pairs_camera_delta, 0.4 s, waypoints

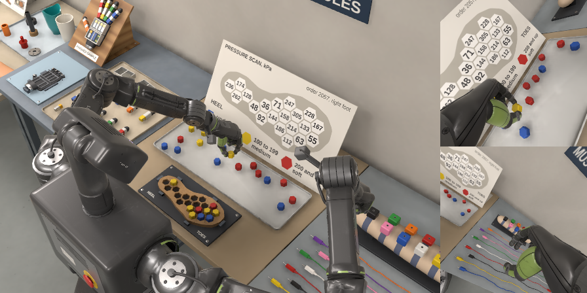R 271 154 1255, -11 77 63, 71 -38 59, 38, tips 15 21 124, 24 73 125, 6 73 125, -10 40 66, -21 39 59. L 34 19 1816, 4 70 71, -94 26 -20, 6, tips 15 -32 125, 15 -63 126, 7 -43 69, -10 -41 61, -22 -40 55. Base. Camera 1373, -4 -70 -71

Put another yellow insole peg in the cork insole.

R: position x=+0 y=+0 z=+0 rotation rx=+0.0 ry=+0.1 rz=+0.0 grip=-1 thumb thumb_x=+0 thumb_y=+0 thumb_z=+0 index index_x=+0 index_y=+1 index_z=+0 middle middle_x=+0 middle_y=+0 middle_z=+0 ring ring_x=+0 ring_y=+0 ring_z=+0 little little_x=+0 little_y=+0 little_z=+0 | L: position x=-75 y=+90 z=-87 rotation rx=+0.7 ry=+16.0 rz=+16.3 grip=-6 thumb thumb_x=+1 thumb_y=-6 thumb_z=-2 index index_x=+1 index_y=+5 index_z=-2 middle middle_x=+0 middle_y=+0 middle_z=+0 ring ring_x=+0 ring_y=+0 ring_z=+0 little little_x=+0 little_y=+0 little_z=+0 | base forward=+0 left=+0 turn_left=+0.0
